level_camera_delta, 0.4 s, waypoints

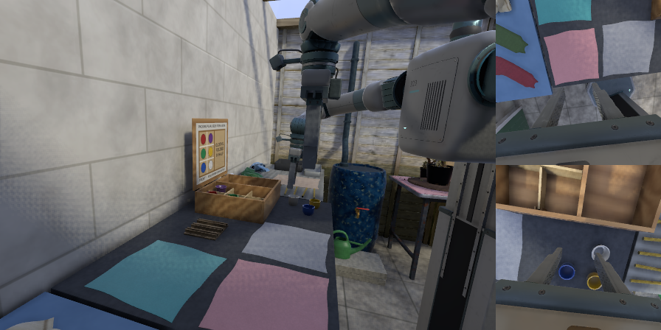R 209 286 1081, -6 100 2, 30 0 95, 71. L 132 80 502, 0 100 0, 30 0 95, 59. Base. Camera 409, 1 19 98, 100 -4 0

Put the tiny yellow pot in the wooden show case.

R615547536499500499500 B500500500
